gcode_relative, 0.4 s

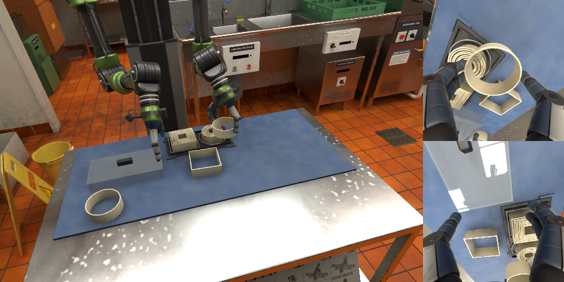R 524 -44 90, -1 1 -100, -99 11 1, 114, tips 0 -66 145, 12 65 147, -12 65 147. L 486 201 97, 1 0 -100, 86 50 1, 86, tips 0 52 145, 12 -51 146, -12 -51 146. Base. Camera 1277 -9 626, -79 16 -59, 24 97 -6

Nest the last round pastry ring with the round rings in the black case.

T1 G91 G1 X82.6 Y-91.7 Z0.6 A0.2 B-0.4 C-6.9 S114.5
T2 G91 G1 X-26.4 Y-24.7 Z-2.1 A0.0 B0.0 C0.0 S71.2
